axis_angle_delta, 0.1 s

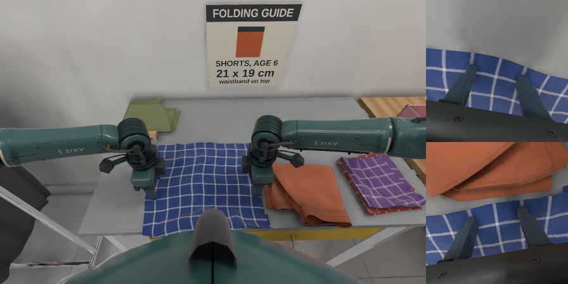R 417 -120 793, 0 -1 -100, -100 -2 0, 56. L 409 167 793, 0 -1 -100, 100 5 0, 56. Base. Head 0 48. Camera 107 0 1316, 67 0 -74, 0 -100 0

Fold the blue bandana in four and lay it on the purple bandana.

right position: 0.0 0.0 -0.3; rotation: 0.00 -0.99 -0.16 0.3
left position: 0.0 0.0 -0.3; rotation: -0.30 -0.92 0.26 0.1
